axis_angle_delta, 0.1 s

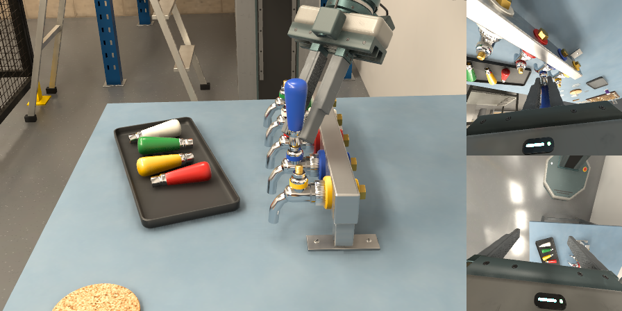R 478 -212 360, 0 0 -100, 0 100 0, 128. L 847 71 112, 53 -36 -77, 58 82 2, 18. Camera 1564 73 471, -87 -11 -48, -11 99 -4

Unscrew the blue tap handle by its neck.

right position: 0.0 0.0 0.0; rotation: -0.46 -0.81 0.35 0.1
left position: -0.3 -0.6 0.1; rotation: -0.04 -0.01 1.00 25.4; gripper: 0.7
